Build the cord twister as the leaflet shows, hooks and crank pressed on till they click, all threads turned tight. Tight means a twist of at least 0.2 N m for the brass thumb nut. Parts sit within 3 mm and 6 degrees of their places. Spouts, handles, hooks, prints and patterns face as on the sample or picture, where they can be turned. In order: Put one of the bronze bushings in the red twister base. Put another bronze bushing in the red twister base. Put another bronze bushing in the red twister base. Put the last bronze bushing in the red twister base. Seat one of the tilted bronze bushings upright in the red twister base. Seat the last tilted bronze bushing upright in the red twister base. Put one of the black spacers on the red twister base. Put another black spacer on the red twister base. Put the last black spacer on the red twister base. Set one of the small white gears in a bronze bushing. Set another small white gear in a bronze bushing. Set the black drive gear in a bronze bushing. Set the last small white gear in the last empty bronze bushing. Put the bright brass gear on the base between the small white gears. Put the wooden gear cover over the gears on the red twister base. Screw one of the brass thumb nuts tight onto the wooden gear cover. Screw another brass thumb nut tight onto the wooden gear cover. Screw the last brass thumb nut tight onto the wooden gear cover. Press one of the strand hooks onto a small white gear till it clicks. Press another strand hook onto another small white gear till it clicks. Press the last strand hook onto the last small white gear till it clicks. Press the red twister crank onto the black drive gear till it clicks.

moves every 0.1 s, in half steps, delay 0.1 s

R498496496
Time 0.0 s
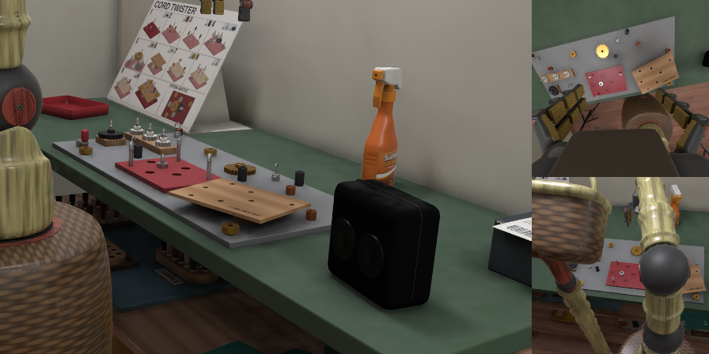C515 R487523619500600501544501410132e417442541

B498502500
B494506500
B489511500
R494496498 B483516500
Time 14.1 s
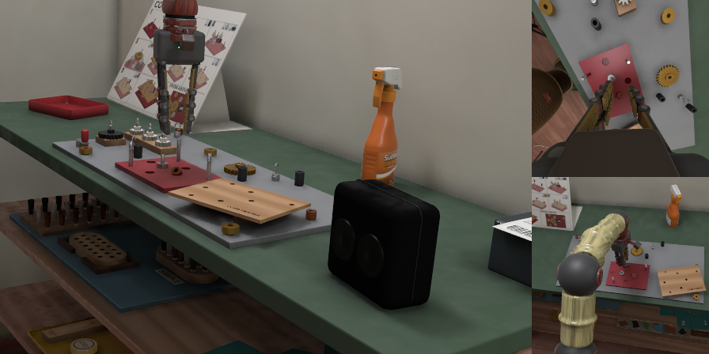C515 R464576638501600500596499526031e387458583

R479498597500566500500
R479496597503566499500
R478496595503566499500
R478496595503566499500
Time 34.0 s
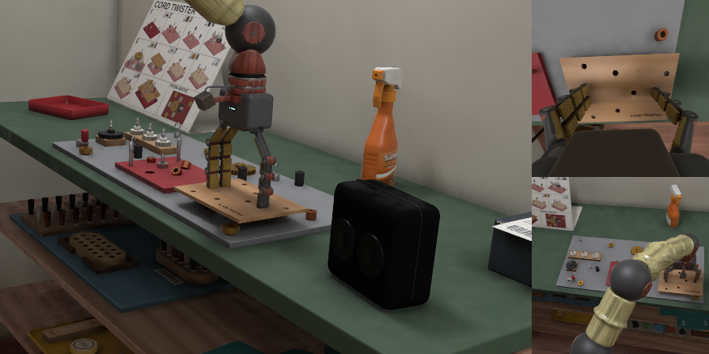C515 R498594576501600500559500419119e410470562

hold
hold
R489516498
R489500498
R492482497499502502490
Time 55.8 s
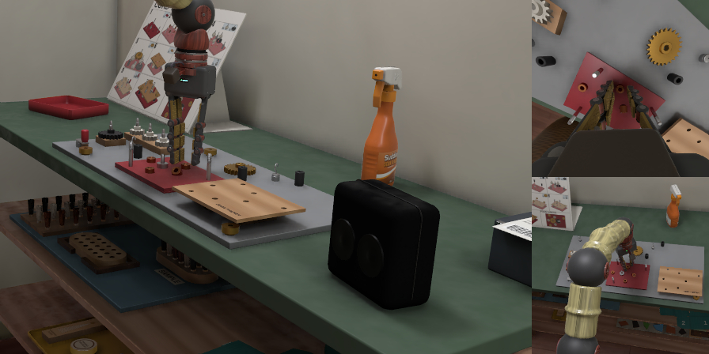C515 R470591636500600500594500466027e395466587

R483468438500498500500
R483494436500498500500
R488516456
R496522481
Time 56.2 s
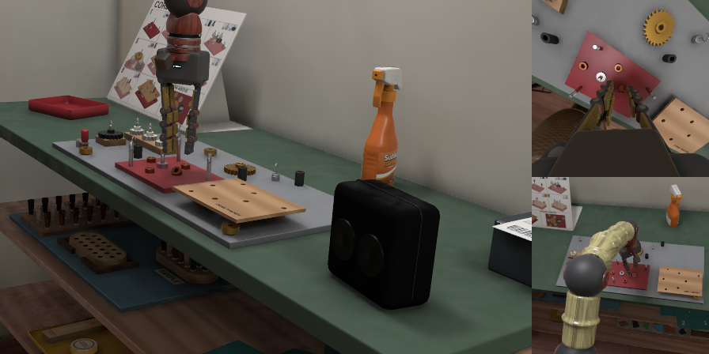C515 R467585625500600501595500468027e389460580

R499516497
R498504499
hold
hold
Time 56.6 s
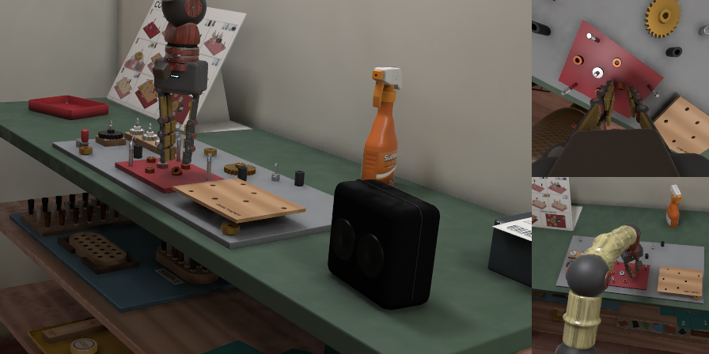C515 R467589623500600500595500468027e390461580

hold
hold
R501510498506500499500
R502522497509500497500
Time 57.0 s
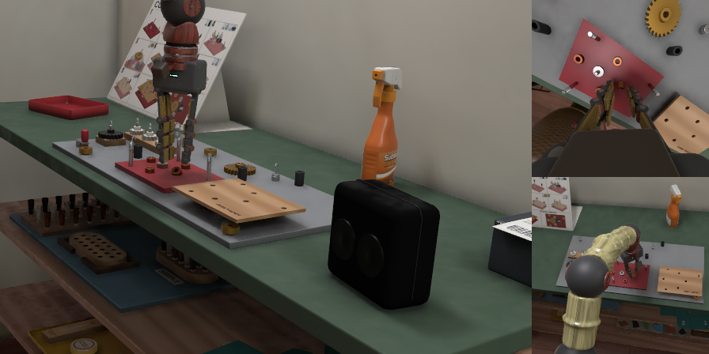C515 R466588623500600500595500468027e390461579

R501524496509500497500
R499518497504500498486
R498510496
hold
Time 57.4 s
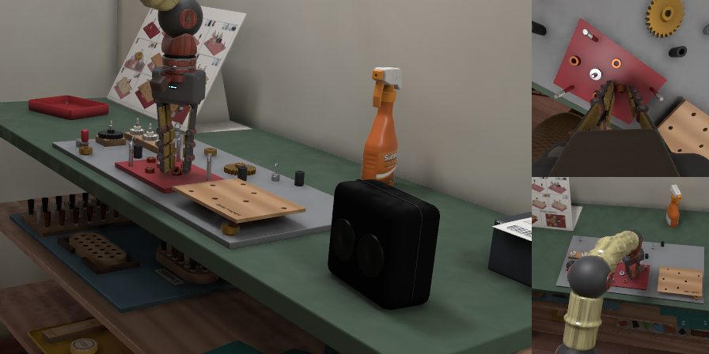C515 R467593623502600505595500468027e391462579

R499498497
hold
hold
hold
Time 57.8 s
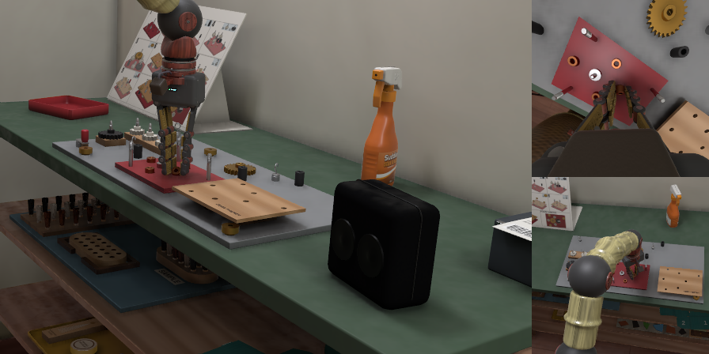C515 R467594623502600505595500468018e391462579

hold
R498498496500500500495
hold
hold
R499486494499500502500
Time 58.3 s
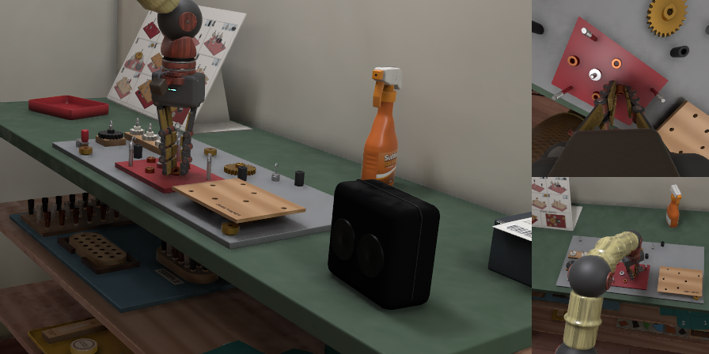C515 R467594623502600505595500468017e391462579

R501476491493500503500
R509478489482500505500
R515488488472500510500
R519494489468500512500
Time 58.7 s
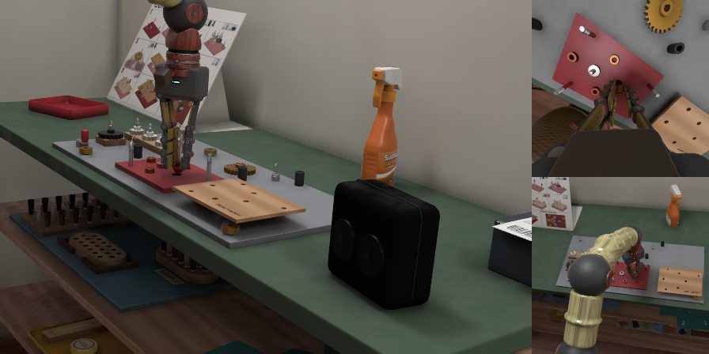C515 R468591621499600496595500468017e392462580

R522498488469500511500
R515504488477500506500
R506508492483500503500
hold
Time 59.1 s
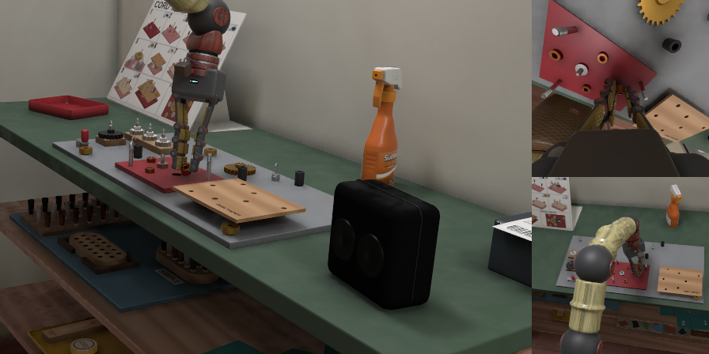C515 R472592619491597476595501468017e401469588

hold
hold
hold
R499498497500500500514
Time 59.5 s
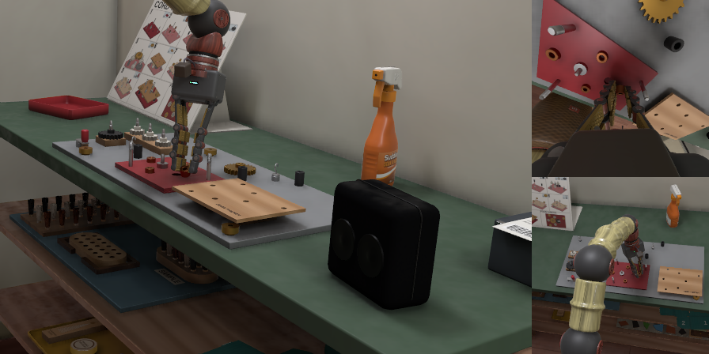C515 R471592619491596474595500468017e402471590

R499498497
hold
hold
hold
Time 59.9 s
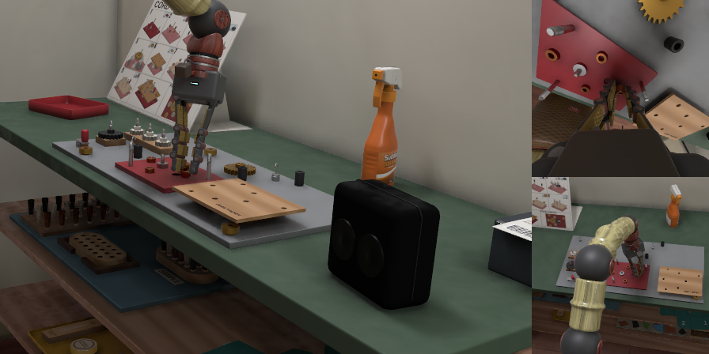C515 R472593619491596474595500468020e402471590

hold
R499498497503500499500
R499498497515500496500
R498496496530500491500
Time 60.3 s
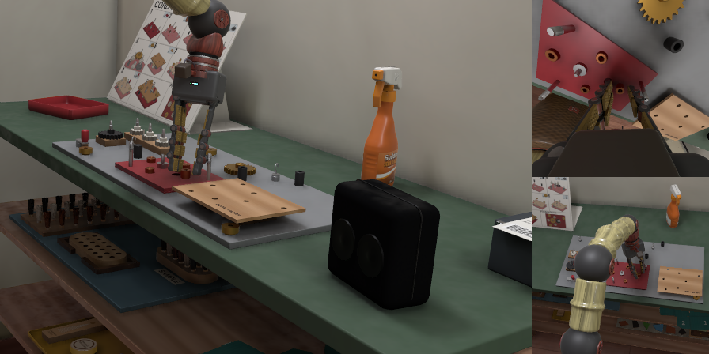C515 R472593619492597476595500468031e402471589

R496492495537500488500
R498492496534500489500
R498496499520500492500
R502498501507500497500
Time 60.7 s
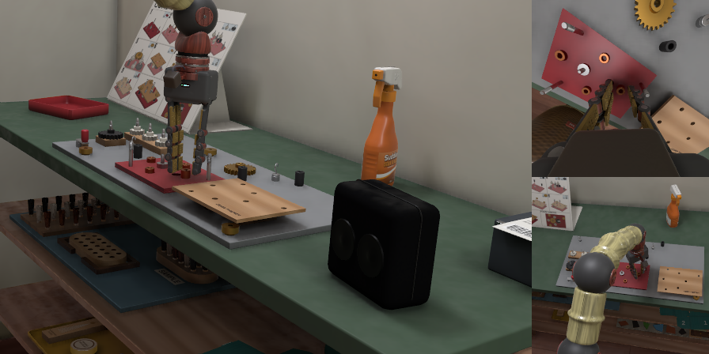C515 R471592619500600499595500468031e395464580

hold
hold
R497498493500500500477
R497498491
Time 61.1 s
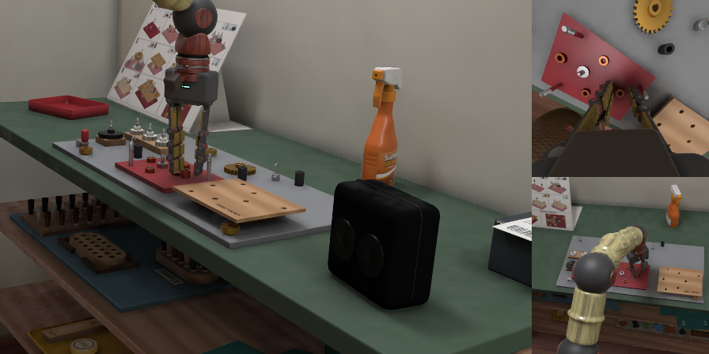C515 R472593619500600500595500468031e395464580

hold
hold
hold
hold
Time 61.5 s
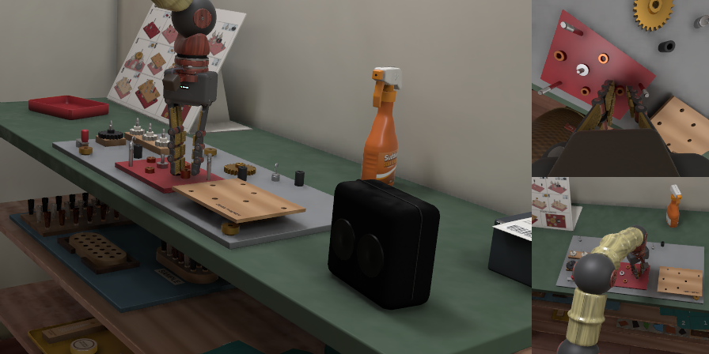C515 R472593619500600500595500468019e395464579

hold
R498496496
hold
hold
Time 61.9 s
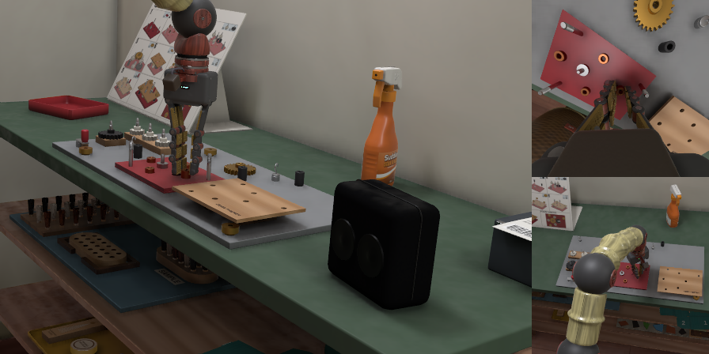C515 R472593619500600500595500468017e395464579

hold
R496488499
R493480503
R486482510
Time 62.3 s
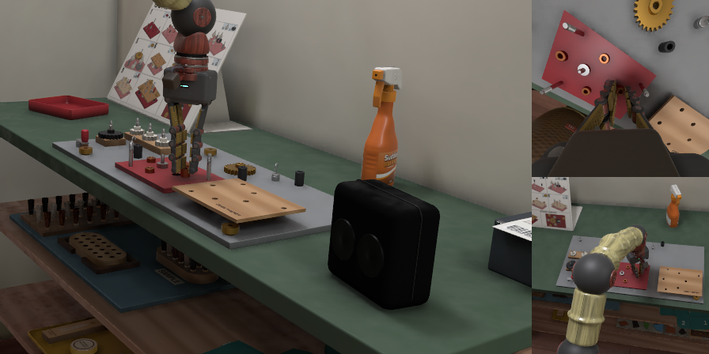C515 R471592619500600500595500468016e394463579

R477492516
R476498518
R483498515
R491498506
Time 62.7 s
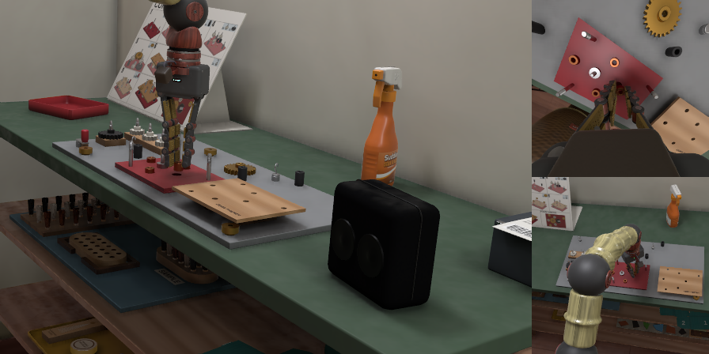C515 R467590623500600500595500468016e392462580

hold
hold
hold
hold
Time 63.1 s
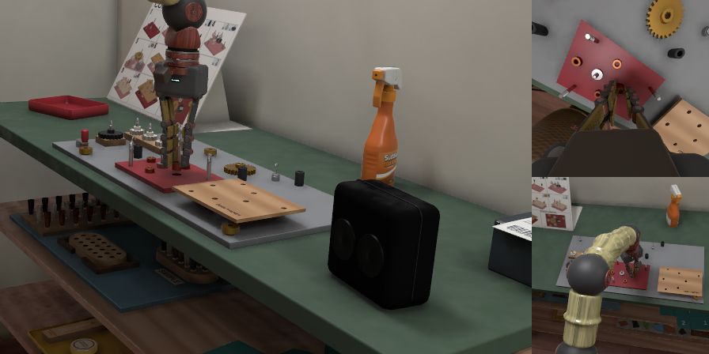C515 R467591623500600500595500468016e392462580

R498500499
R499506497
R499508497
R499506497
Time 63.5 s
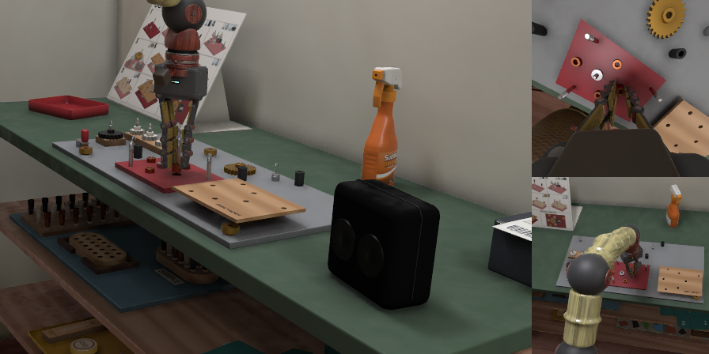C515 R467592624500600500595500468016e392462581

R499506497
R498506496
R498506496
R498504496
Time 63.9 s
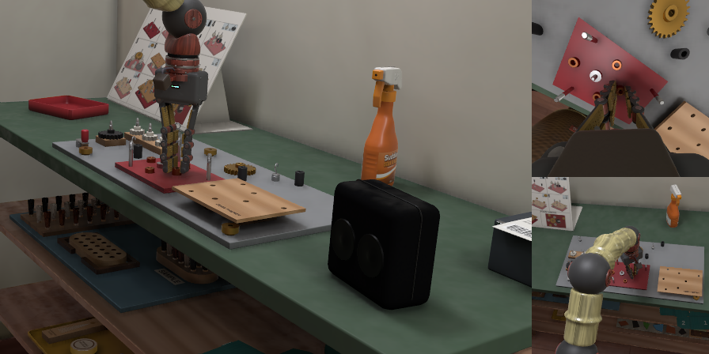C515 R467594624500600500595500468016e393463581

R499502497
hold
hold
R499498497500500500510
hold
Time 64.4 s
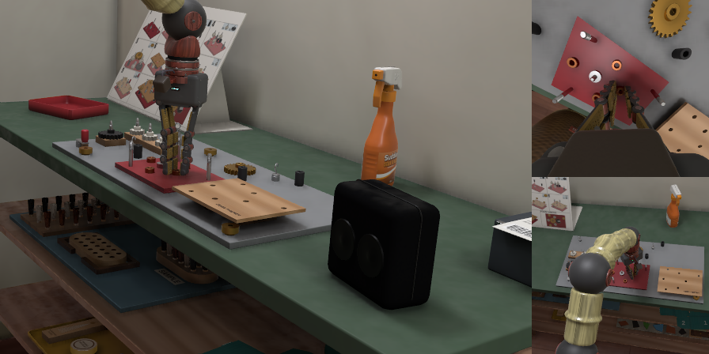C515 R467595624500600500595500468016e393464581

hold
hold
hold
R498496496
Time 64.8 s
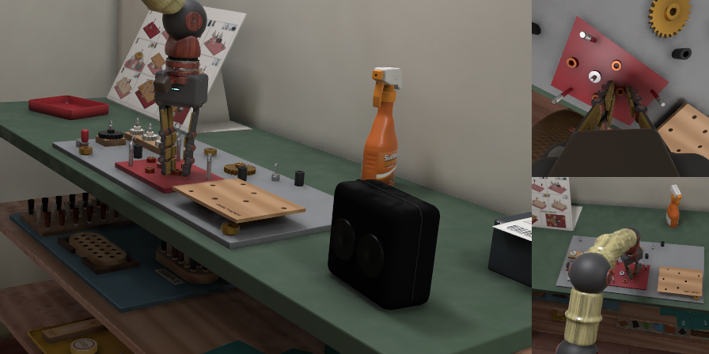C515 R467595624500600500595500468026e393464582

R498492496
R499474497
R504452498
R518432502
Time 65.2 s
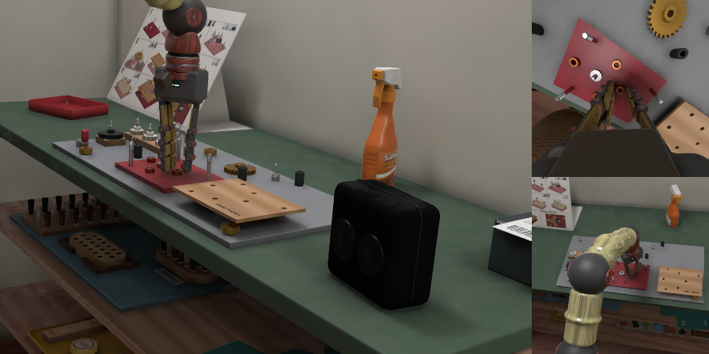C515 R467591624500600500595500468026e392463581

R537424505500500500504
R566440513
R586466519
R598490522
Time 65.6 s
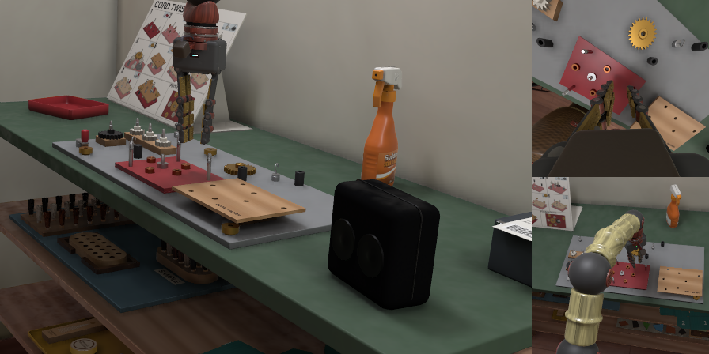C515 R477578626500600500595500468026e393462580

R597504521
R575526514
R548544508
R523546501
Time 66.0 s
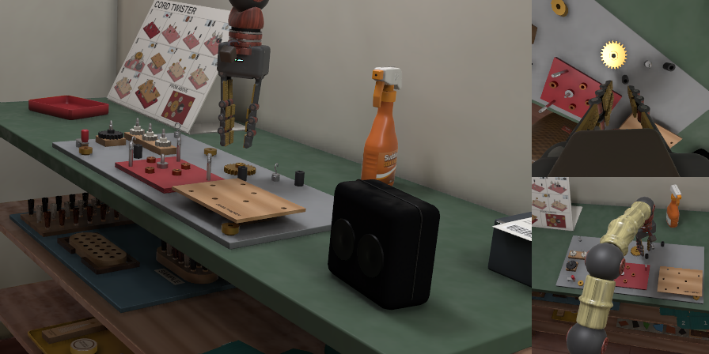C515 R496582630499600499595501468030e408472586

R507536497
R499518497
hold
hold
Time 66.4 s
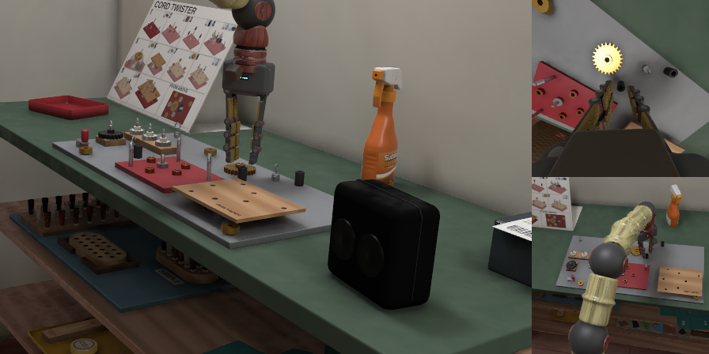C515 R498588631500600500595500468030e412477587

hold
R501512496
R502526497
R499528497
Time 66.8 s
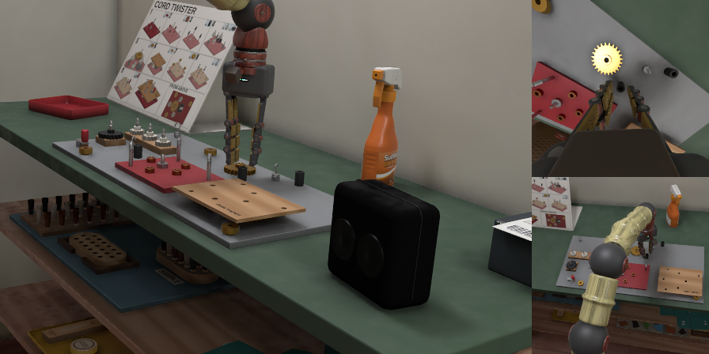C515 R498590631500600500595500468030e412477588

R499520497501500498478
R498512496
hold
hold
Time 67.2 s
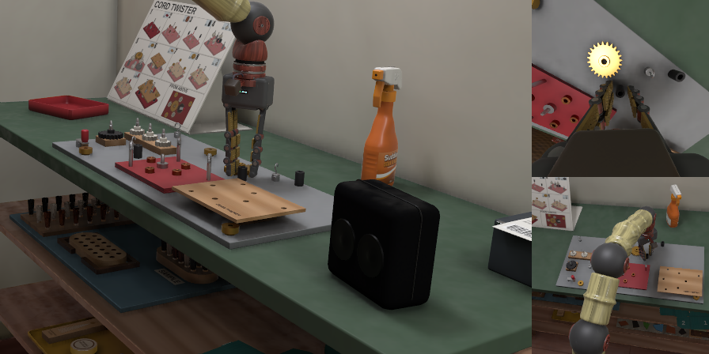C515 R499595631500600500595500468028e414479588

hold
R499498497
hold
hold
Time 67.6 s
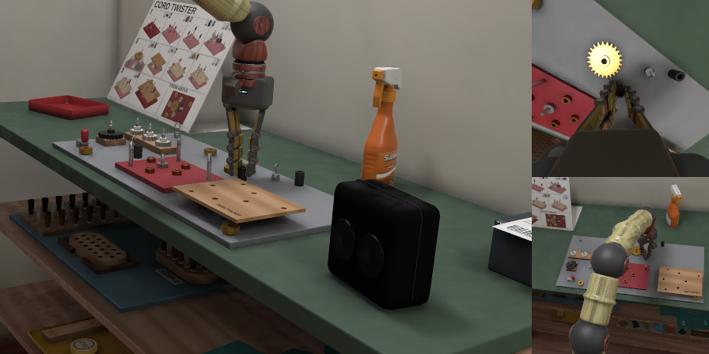C515 R499595631500600500595500468017e414479588

hold
R499484497
R499468497
R498446496
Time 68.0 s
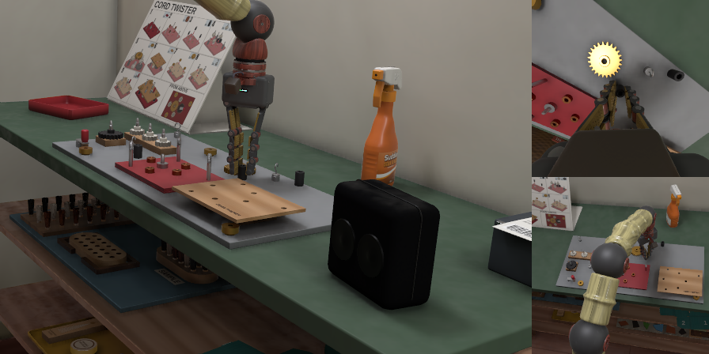C515 R499593631500600500595500468016e413479588

R494432494
R486422486
R475426476
R459440464
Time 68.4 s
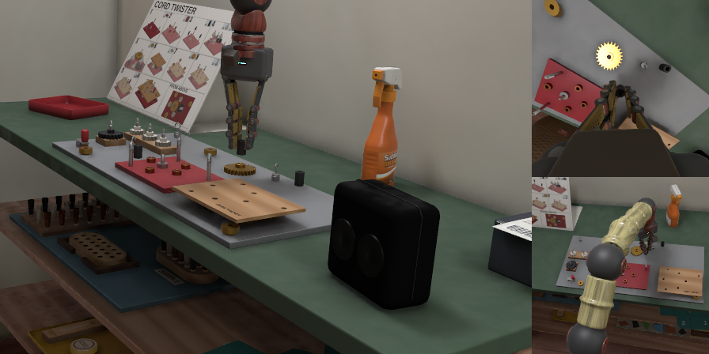C515 R497579629501600500595499468016e409473586

R445460452
R440482449
R447498453
R468512469
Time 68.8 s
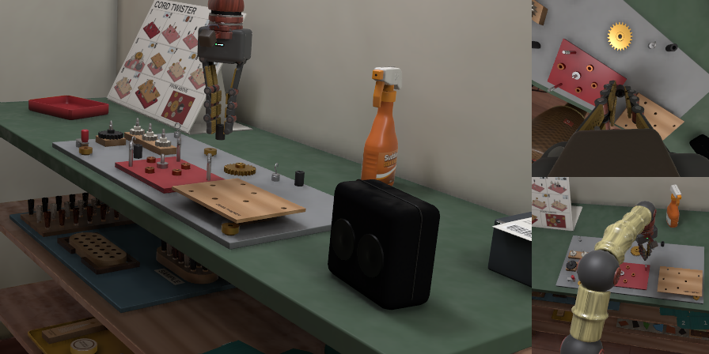C515 R485573619501600501595499468016e398463579

R487520487
hold
R499502497
R498494496
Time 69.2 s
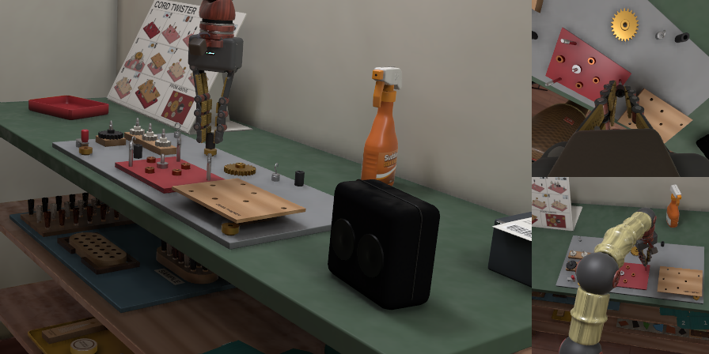C515 R483576617500600500595500468016e396462577

hold
hold
hold
R498500499
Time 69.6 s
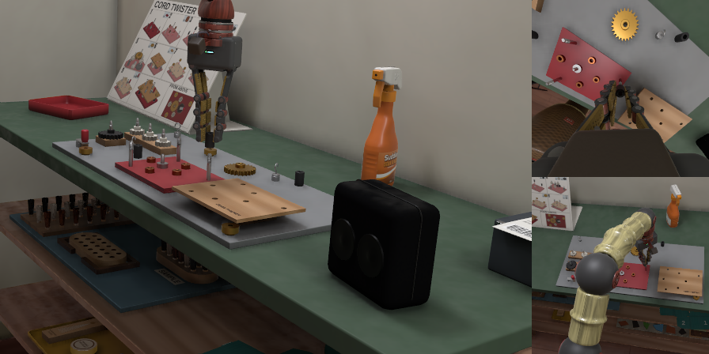C515 R482576617501600500595500468016e396462577

R498504499
R498506499
R499508497
R498508496
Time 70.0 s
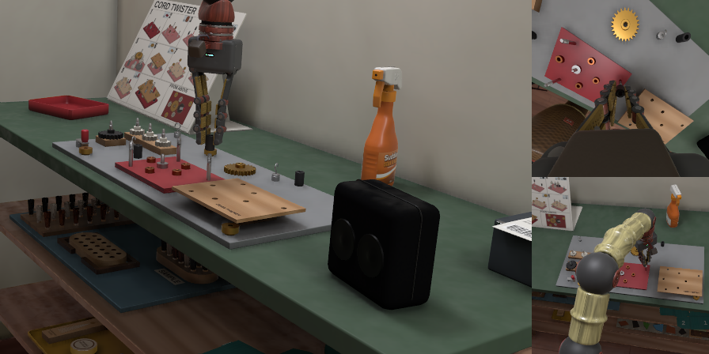C515 R482577617500600500595500468016e396462577

R498508496
R498508496
R498508496
R499506497
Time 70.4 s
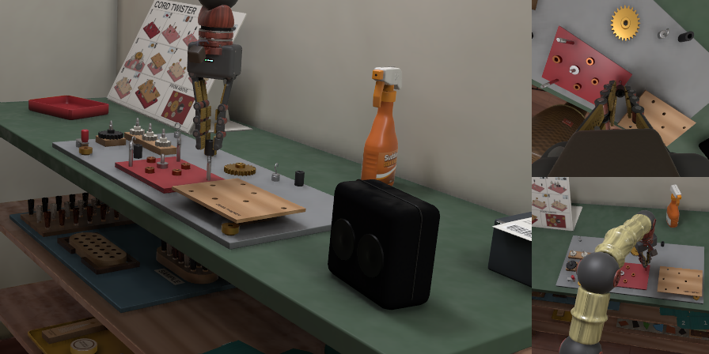C515 R482580617500600500595500468016e397463578

hold
hold
hold
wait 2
R497514498
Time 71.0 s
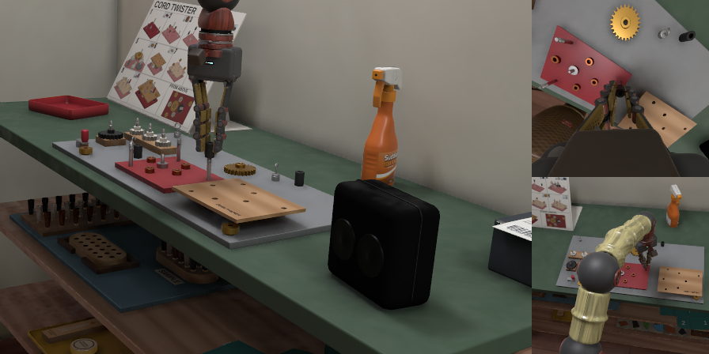C515 R483581617501600500595500468016e397463578

R497530498
R498540496
R498540496
R499532497502500501500
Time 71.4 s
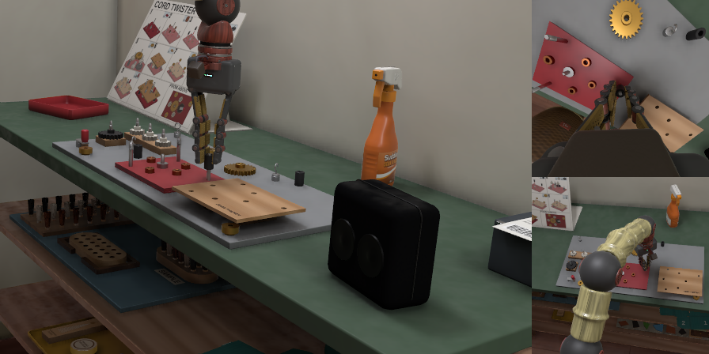C515 R483588617500600500595500468016e399465579

R498518499
R497506498
R497500498
hold
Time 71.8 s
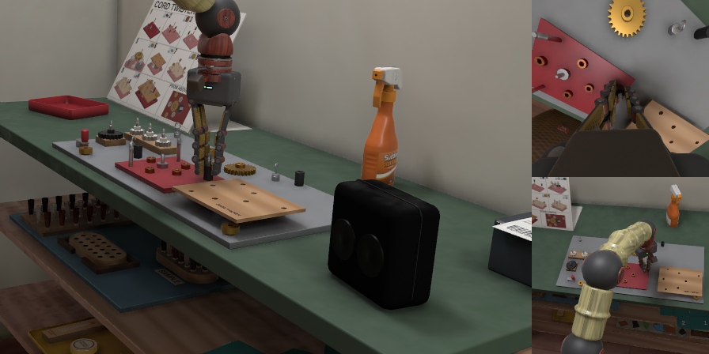C515 R483592617500600500595500468016e401467579

hold
R498498499500500500511
hold
hold
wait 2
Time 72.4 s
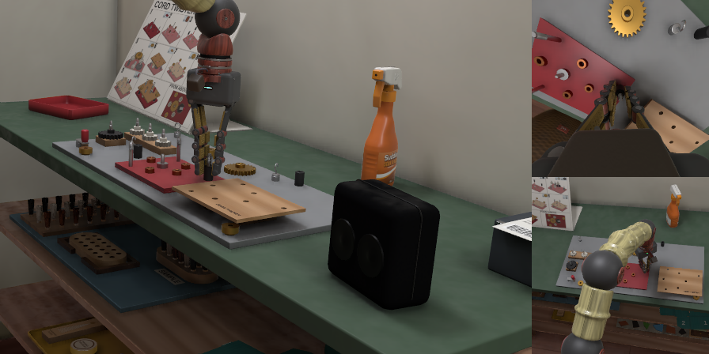C515 R483592617500600500595500468018e401467579

R498496496
hold
hold
R499486497
